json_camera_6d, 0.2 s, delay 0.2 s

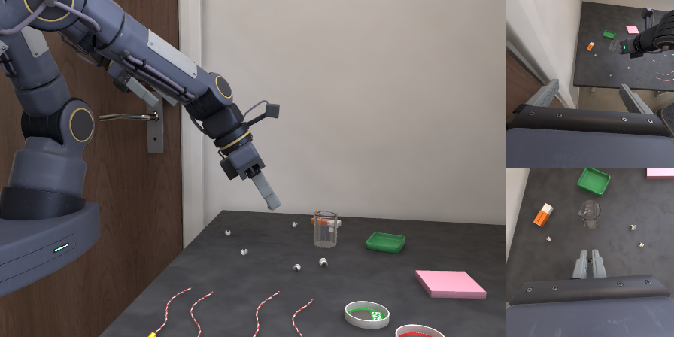R 37 60 874, 52 83 19, 7 17 -98, 8. L -200 -152 1055, 75 66 -6, -21 15 -97, 110. Camera 291, 1 -99 -17
{"right": {"position": [0.037, 0.060, 0.874], "rotation": [0.851, -0.525, -0.030, 0.072, 0.174, -0.982], "gripper": 0.008}, "left": {"position": [-0.200, -0.152, 1.055], "rotation": [0.628, -0.737, -0.250, -0.211, 0.148, -0.966], "gripper": 0.110}}

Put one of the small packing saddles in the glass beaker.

{"right": {"position": [0.114, 0.054, 0.875], "rotation": [0.908, -0.416, -0.040, 0.032, 0.163, -0.986], "gripper": 0.000}, "left": {"position": [-0.200, -0.152, 1.055], "rotation": [0.628, -0.737, -0.250, -0.211, 0.149, -0.966], "gripper": 0.110}}
